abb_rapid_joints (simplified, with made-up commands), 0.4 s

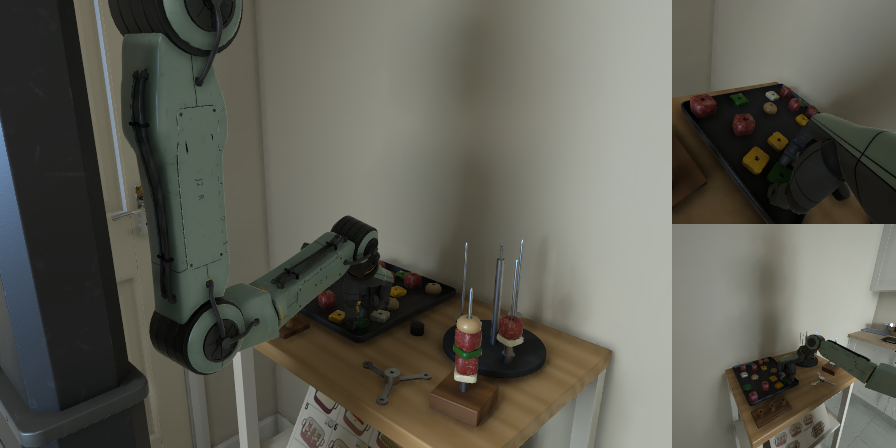R joints -7 -8 109 14 -66 -9, 501 129 23, -5 15 -99, 95 30 0, 19, tips 20 28 149, 20 80 151, 8 52 90, -13 48 79. Torso joints 791. Base. Camera -253 -614 584, 65 69 -32, 73 -69 -1
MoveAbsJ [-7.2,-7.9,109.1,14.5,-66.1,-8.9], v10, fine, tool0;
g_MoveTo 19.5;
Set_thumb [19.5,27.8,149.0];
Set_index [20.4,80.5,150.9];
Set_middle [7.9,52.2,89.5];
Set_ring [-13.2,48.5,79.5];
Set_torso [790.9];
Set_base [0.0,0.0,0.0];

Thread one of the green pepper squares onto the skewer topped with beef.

MoveAbsJ [-7.2,-7.9,108.8,14.5,-65.9,-9.0], v10, fine, tool0;
g_MoveTo 3.3;
Set_thumb [20.5,38.7,146.9];
Set_index [21.9,69.8,147.7];
Set_middle [8.0,52.2,85.5];
Set_ring [-13.2,48.5,75.5];
Set_base [0.1,0.0,0.0];
